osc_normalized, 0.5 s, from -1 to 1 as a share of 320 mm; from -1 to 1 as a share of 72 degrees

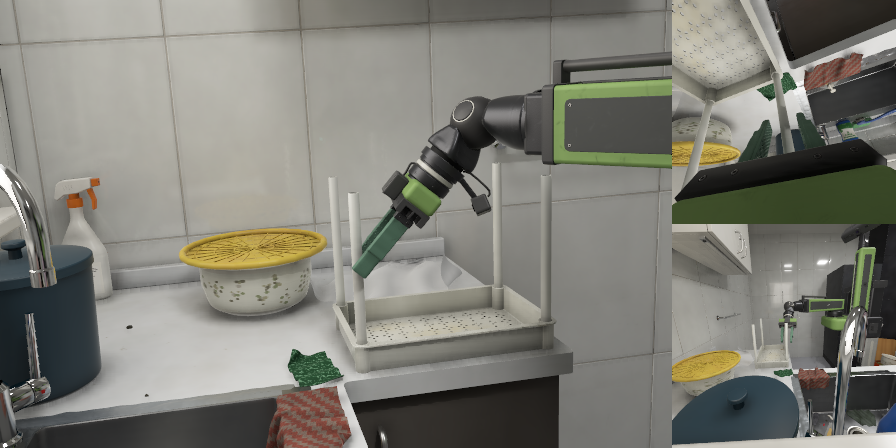R 529 450 170, 12 65 -75, -99 17 -1, 44. Camera -378 619 420, 97 -14 -20, -16 -99 -6

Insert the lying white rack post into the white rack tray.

[-0.002, 0.000, 0.165, 0.011, -0.002, 0.000, 0.21]
